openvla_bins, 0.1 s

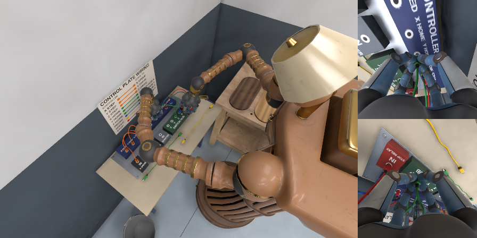R 62 -68 1338, -20 55 81, -60 59 -55, 9, tips 0 -15 178, 15 0 178, 1 13 178, -14 0 177. L -180 -22 1356, 8 49 87, -99 -9 14, 9, tips 0 14 177, 14 -2 178, -1 -14 177, -14 1 178. Base. Camera 1221, -1 -54 -84

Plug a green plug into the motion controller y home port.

128 128 128 128 128 128 0 128 128 128 128 128 128 128 128 128 128 128 128 128 129 130 128 128 128 0 128 128 128 128 128 128 128 128 128 128 128 128 128 128 128
